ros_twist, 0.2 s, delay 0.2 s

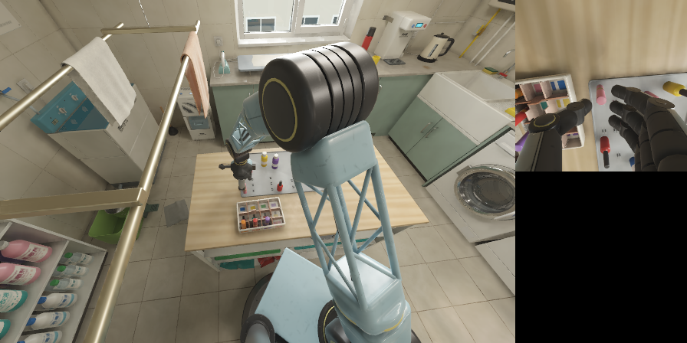R 392 560 120, 5 3 -100, 87 49 5, 30, tips 0 -28 176, 30 26 178, 0 25 178, -30 25 178. Base. Head 31 53. Camera 3 242 874, 51 31 -80, 51 -86 0

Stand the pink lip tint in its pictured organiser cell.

twist: {linear: {x: 0.000, y: 0.001, z: -0.016}, angular: {x: 0.00, y: 0.00, z: 0.00}}
gripper: {position: 0.030}
thumb: {thumb_x: 0.000, thumb_y: 0.000, thumb_z: 0.000}
index: {index_x: 0.000, index_y: 0.000, index_z: 0.000}
middle: {middle_x: 0.000, middle_y: 0.000, middle_z: 0.000}
ring: {ring_x: 0.000, ring_y: 0.000, ring_z: 0.000}
cmd_vel: {linear: {x: 0.000, y: 0.000}, angular: {z: 0.00}}
head: {pan: 0.00, tilt: 0.00}
